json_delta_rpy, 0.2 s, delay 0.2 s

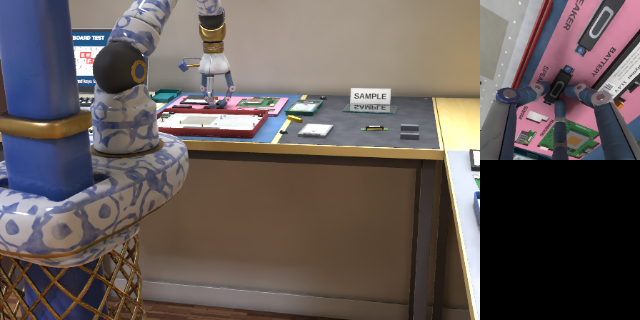R 583 99 825, 0 0 -100, 96 28 0, 23, tips 0 -25 147, 12 9 147, -16 10 145. Base. Camera -1002 -907 1261, 82 48 -31, 50 -87 -3

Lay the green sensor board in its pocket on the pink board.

{"arm": {"position": {"x": 0.1, "y": 0.1, "z": 1.3}, "grip": 0.21}}
